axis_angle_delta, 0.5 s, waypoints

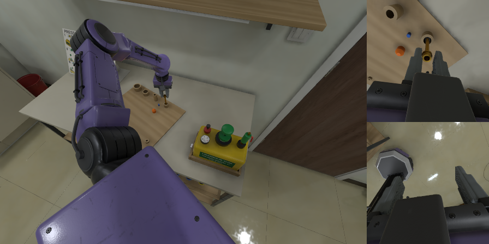R 416 -569 465, 0 0 -100, 0 -100 0, 94. L 433 589 112, 0 0 -100, 69 -73 0, 22. Base. Head 48 56. Camera 98 53 748, 37 42 -83, 74 -67 0

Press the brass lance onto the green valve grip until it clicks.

right position: 0.0 0.0 0.0
left position: 0.0 0.0 2.6; gripper: 0.0
base: 0.0 0.0 0.0
